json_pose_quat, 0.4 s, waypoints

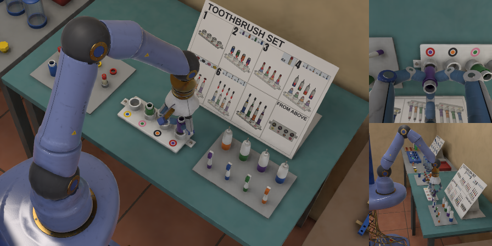R 448 -80 916, 0 0 -100, 50 87 0, 20, tips 0 -18 132, 15 9 132, -15 9 132. Base. Camera -285 -560 2186, 48 31 -82, 58 -81 4
{"arm": {"position": [0.448, -0.080, 0.916], "rotation": [0.001, -0.260, -0.966, 0.000], "gripper": 0.020, "thumb": [0.000, -0.018, 0.132], "index": [0.015, 0.009, 0.132], "middle": [-0.015, 0.009, 0.132]}, "base": [0.000, 0.000, 0.000]}

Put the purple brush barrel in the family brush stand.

{"arm": {"position": [0.447, -0.080, 0.907], "rotation": [0.003, -0.260, -0.966, -0.002], "gripper": 0.005, "thumb": [0.000, -0.008, 0.126], "index": [0.001, -0.001, 0.121], "middle": [-0.001, 0.001, 0.121]}, "base": [0.000, 0.000, 0.001]}
